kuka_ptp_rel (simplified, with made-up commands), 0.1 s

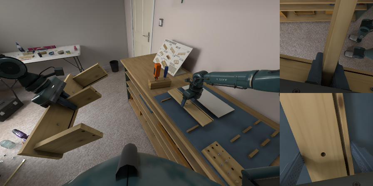R joints 96 49 -124 75 -78 63 2, 523 -373 62, 0 -1 -100, 34 -94 1, 85. L joints 99 74 -95 113 111 -73 -49, 417 258 230, 7 -44 -90, -99 -10 -3, 14. Torso joints 467. Base. Head -5 42. Camera 113 -7 551, 74 -7 -67, -9 -100 0

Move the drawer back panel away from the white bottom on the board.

R: PTP_REL {A1 0.60, A2 -0.22, A3 -0.28, A4 3.65, A5 -1.51, A6 -0.38, A7 4.08}
R: GRIP(74.5)
L: GRIP(0.3)
